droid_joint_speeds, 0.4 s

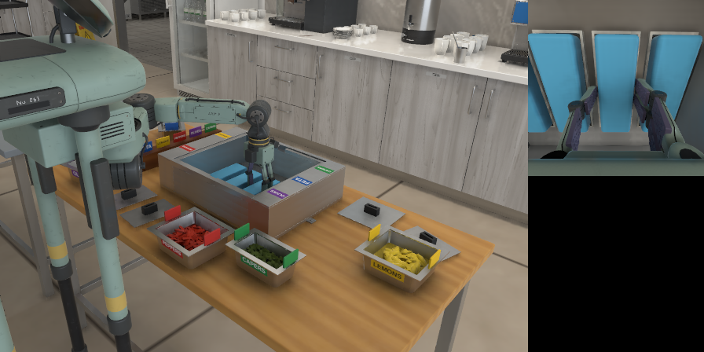R joints -53 92 88 109 -93 -91 123, 701 -18 40, 1 -1 -100, 1 -100 1, 61. Torso joints 602. Base. Camera -293 -947 750, 66 60 -44, 68 -73 2

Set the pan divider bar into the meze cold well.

[0.00, 0.03, -0.05, 0.00, -0.04, -0.04, 0.00, 0.70, 0.000, 0.000, 0.000, 0.000]
